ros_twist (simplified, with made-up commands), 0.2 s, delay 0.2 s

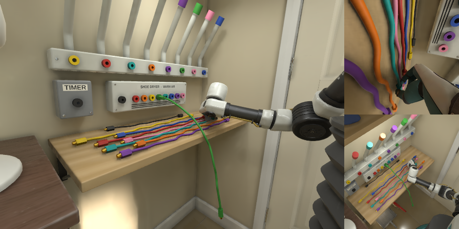R 444 -589 798, -35 -73 -58, 92 -37 -9, 3, tips 16 34 124, 16 61 125, 6 43 67, -10 40 59, -21 40 53. Base. Camera 328 266 979, 37 -91 -20, -92 -38 3

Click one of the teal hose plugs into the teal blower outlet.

twist: {linear: {x: 0.003, y: 0.001, z: 0.051}, angular: {x: 0.00, y: 0.00, z: 0.00}}
gripper: {position: 0.000}
thumb: {thumb_x: -0.005, thumb_y: -0.050, thumb_z: 0.020}
index: {index_x: -0.011, index_y: 0.046, index_z: 0.021}
middle: {middle_x: 0.000, middle_y: 0.005, middle_z: -0.008}
ring: {ring_x: 0.000, ring_y: 0.001, ring_z: -0.006}
little: {little_x: -0.001, little_y: 0.002, little_z: -0.005}
cmd_vel: {linear: {x: 0.000, y: 0.000}, angular: {z: 0.00}}
